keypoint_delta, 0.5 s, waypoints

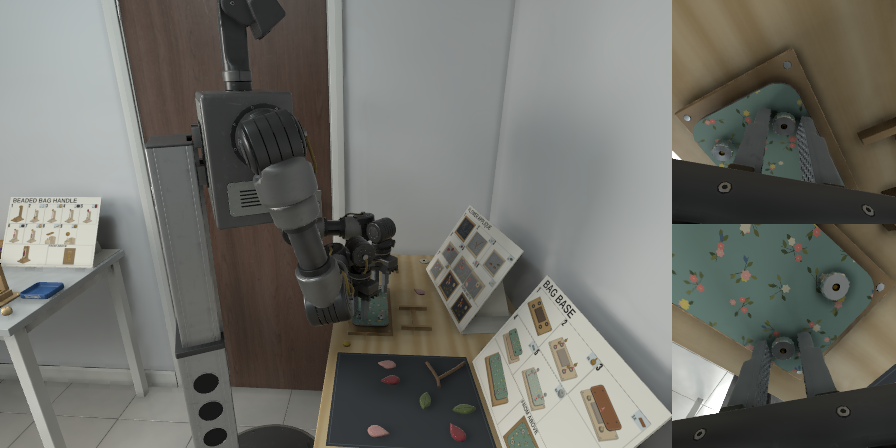R 57 670 1033, 0 100 0, 70 0 -72, 27. L 137 670 1197, 0 100 0, 70 0 -71, 26. Base. Camera 714, -1 34 94, 100 2 0

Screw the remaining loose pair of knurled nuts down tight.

R500501500483499480517499522 L500500500517499521484499480 B500500500
